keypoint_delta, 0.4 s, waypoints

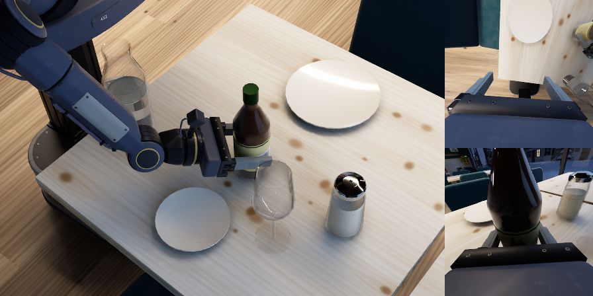R 17 969 791, 94 27 21, 21 0 -98, 69. L 71 736 1097, 0 100 0, -61 0 -79, 110. Camera 1783, -4 78 63, 100 6 0

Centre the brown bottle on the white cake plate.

R500473500503499490499498510 L499500501500499499500499499
